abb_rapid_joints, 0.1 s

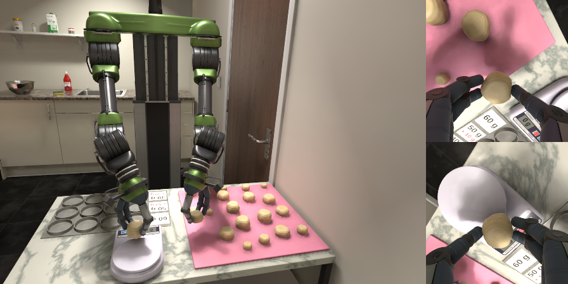R joints -8 32 78 23 -76 145, 695 -88 89, 1 0 -100, -71 -70 -1, 41, tips 0 -29 146, 12 29 147, -12 29 146. L joints -9 26 87 22 -79 148, 657 90 84, 0 0 -100, 72 -69 0, 40, tips 0 28 145, 12 -28 147, -12 -28 147. Torso joints 638. Base. Camera 1361 -34 563, -92 22 -32, 22 97 4
T_ROB_R: MoveAbsJ [-8.4,32.0,78.0,23.1,-76.5,144.9], vmax, fine, tool0;
T_ROB_R: g_MoveTo 41.3;
T_ROB_R: Set_thumb [0.0,-29.0,145.6];
T_ROB_R: Set_index [11.5,29.5,146.6];
T_ROB_R: Set_middle [-11.5,29.2,146.3];
T_ROB_L: MoveAbsJ [-8.9,26.2,87.0,21.9,-79.4,147.6], vmax, fine, tool0;
T_ROB_L: g_MoveTo 39.5;
T_ROB_L: Set_thumb [0.0,28.3,145.0];
T_ROB_L: Set_index [11.5,-28.3,146.5];
T_ROB_L: Set_middle [-11.5,-28.3,146.8];
Set_torso [637.7];
Set_base [0.0,0.0,0.0];

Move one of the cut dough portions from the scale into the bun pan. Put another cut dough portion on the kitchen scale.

T_ROB_R: MoveAbsJ [-8.9,23.9,91.1,22.4,-81.2,147.4], vmax, fine, tool0;
T_ROB_R: g_MoveTo 38.2;
T_ROB_R: Set_thumb [0.0,-27.5,144.7];
T_ROB_R: Set_index [11.5,27.6,146.4];
T_ROB_R: Set_middle [-11.5,28.1,146.0];
T_ROB_L: MoveAbsJ [-14.4,33.2,76.1,18.2,-73.6,152.5], vmax, fine, tool0;
T_ROB_L: g_MoveTo 37.7;
T_ROB_L: Set_thumb [0.0,27.4,144.8];
T_ROB_L: Set_index [11.5,-27.9,145.8];
T_ROB_L: Set_middle [-11.5,-27.0,146.7];
Set_base [-0.1,0.0,0.0];
